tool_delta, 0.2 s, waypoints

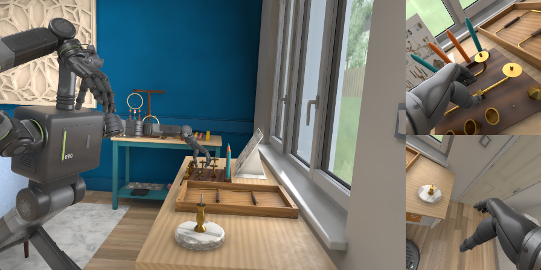R -300 54 827, 0 100 -1, 93 -1 -37, 96, tips 15 -12 123, 21 106 124, 4 106 125, -13 107 122, -28 104 102. L 10 419 1685, 2 98 -22, -99 6 15, 38, tips 15 -20 124, 20 -73 125, 4 -73 125, -13 -74 121, -27 -76 109. Base. Camera 499, 1 14 99, 100 -5 0

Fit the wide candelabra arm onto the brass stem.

R500500500501500500500 L490499506500500499499t500500500i500500500m500500500r500500500l500500500 B500500500
